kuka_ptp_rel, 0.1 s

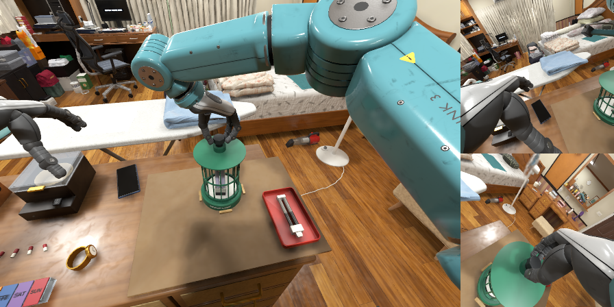R joints 122 4 -115 72 101 -109 146, 531 -113 244, 0 0 -100, 4 -100 0, 27, tips 16 25 125, 24 66 126, 6 67 125. L joints 88 55 -56 118 -108 80 -111, 511 181 302, 2 -39 -92, -100 -4 0, 96, tips 14 27 114, 21 -121 115, 4 -122 116. Torso joints 293. Base. Head -17 42. Camera 154 -25 535, 71 -22 -67, -30 -95 0

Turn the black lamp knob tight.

R: PTP_REL {A1 0.82, A2 0.41, A3 0.47, A4 0.66, A5 -0.36, A6 -0.18, A7 -1.36}
R: GRIP(29.8)
R: SET_thumb({thumb_x 0.1, thumb_y -1.6, thumb_z 0.2})
R: SET_index({index_x 0.3, index_y 1.1, index_z 0.1})
R: SET_middle({middle_x 0.0, middle_y 1.5, middle_z 0.1})
L: GRIP(95.6)
